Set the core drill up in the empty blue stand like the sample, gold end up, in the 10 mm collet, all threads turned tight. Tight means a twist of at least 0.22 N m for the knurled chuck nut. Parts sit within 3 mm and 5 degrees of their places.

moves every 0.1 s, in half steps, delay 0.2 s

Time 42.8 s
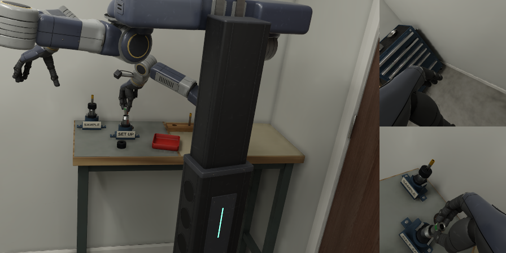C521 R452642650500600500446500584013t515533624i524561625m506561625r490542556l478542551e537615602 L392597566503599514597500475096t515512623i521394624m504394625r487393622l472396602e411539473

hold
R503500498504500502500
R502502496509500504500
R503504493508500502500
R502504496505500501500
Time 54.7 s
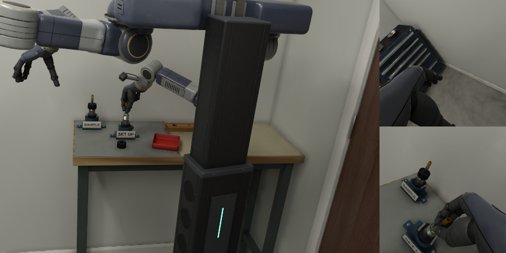C521 R453643649489599501447493585000t515543623i524558626m505550624r490543556l478542550e542618598 L392596566503599514597500475096t515512623i521394624m504394625r487393622l472396602e411539473

hold
hold
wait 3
R503496501t501505498i499495498m500501500r500500501l500500501
Rt501497500i499501499m501507501r500498503l501498502
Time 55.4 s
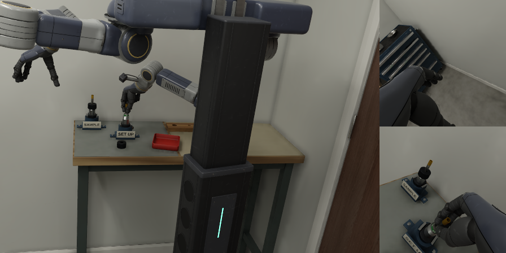C521 R453644649489599501447493585000t515543623i524558626m506550624r490543556l478542550e543618597 L392597566503599514597500475096t515512623i521394624m504394625r487393622l472396602e411539473

Rt500488501i500507500m501514502r500499505l501497505
Rt500485501i500508500m501515502r500498505l501498507
Rt500487501i499507500m500514502r500499504l501499506
Ri499504500m500507500r500500502
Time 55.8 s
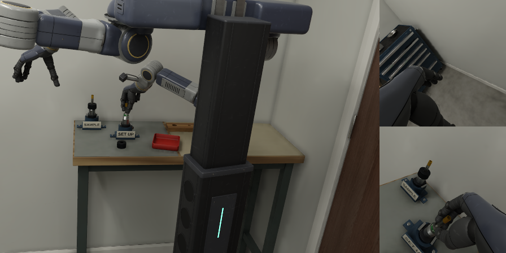C521 R453644649489599501447493585010t515536624i524563626m506558624r490541560l478539554e543618597 L392597566503599514597500475096t515512623i521394624m504394625r487393622l472396602e411539473

Ri500501500m500502500r500500502
R503498498i500499500m500499500r500500502l500500501
R503494498t500497500i500502500m500502500r500500502
R502474499500498500500t500489500i500511500m500511500r500500502
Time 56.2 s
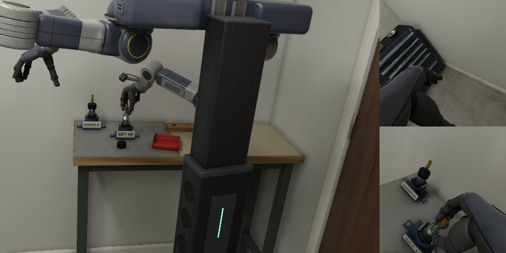C521 R453644649489599502447493585026t515527625i524567626m506568625r490541563l479539559e543618597 L392597566503599514597500475096t515512623i521394624m504394625r487393622l472396602e411539473

R501452497500494500500t500489500
R502446492502484499500m500507500
R503450482501474497500
R502468464501468497500
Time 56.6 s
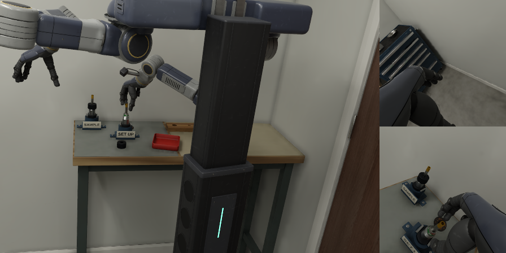C521 R453637648490599501444493583045t515517625i524577626m506578626r490541566l478539559e542617599 L392597566503599514597500475096t515512623i521394624m504394625r487393622l472396602e411539473

R501488451501466497500
R503498442502464496500
R503502442502464496500
R501512448501466497500
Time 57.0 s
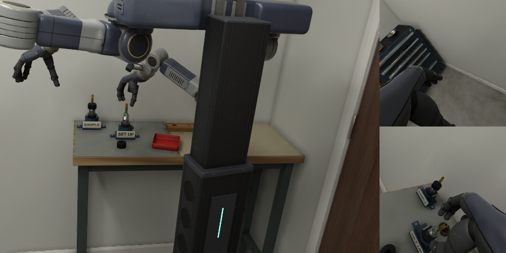C521 R453632640492600500425494566048t515515625i524578626m506578626r490541566l478539559e542617600 L392597566503599514597500475096t515512623i521394624m504394625r487393622l472396602e411539473

R502524452500466496500
R502536461500466496500
R501544471501466497500
R501550478501466497500
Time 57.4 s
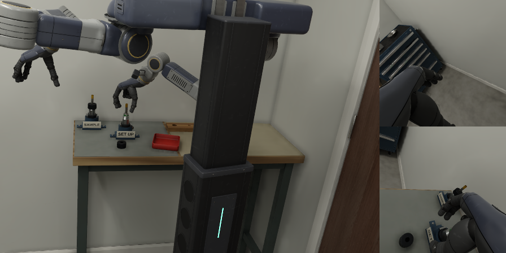C521 R453635628495600500410496543048t515515625i524578626m506578626r490541566l478539559e545619597 L392596566503599514597500475096t515512623i521394624m504394625r487393622l472396602e411539473

R501552483501466497500
R503554489501466497500
R502554492501468497500
R502552496501474497500
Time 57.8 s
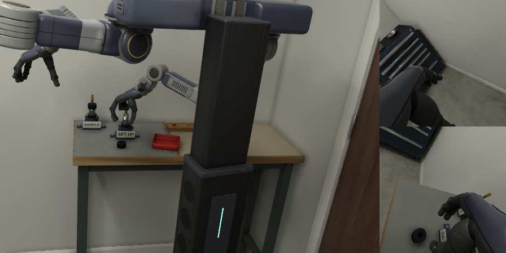C521 R453647624498600499402498518048t515515625i524578626m506578626r490541566l478539559e548620595 L392596566503599514597500475096t515512623i521394624m504394625r487393622l472396602e411539473

R503548498502482499500
R503528498
R503508498500498500500
R502498499
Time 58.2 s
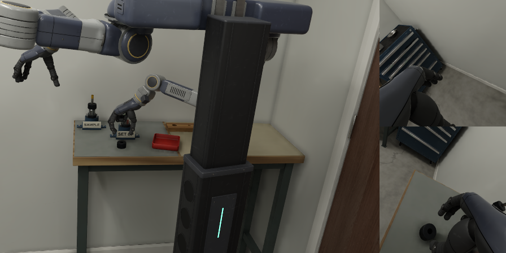C521 R453658623500600500400500501048t515515625i524578626m506578626r490541566l478539559e549620596 L392597566503599514597500475096t515512623i521394624m504394625r487393622l472396602e411539473

hold
hold
hold
R503524501t500504500i500498500m500498500
R503550501t500509499i499496500m500496499r500500499l500501499
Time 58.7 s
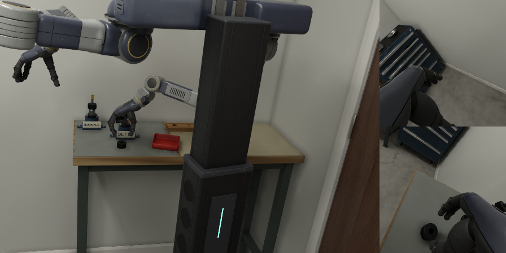C521 R453658623500600500400500501048t515515625i524578626m506578626r490541566l478539559e549620596 L392597566503599514597500475096t515512623i521394624m504394625r487393622l472396602e411539473

R502554499t500506500i500495500m500495500r500500501l501500500
R502542499t500504500i500495500m500495500
R502524499t500503500i500495500m500495500r500500501l500500501
R502510499t500503500i500495500m500495500
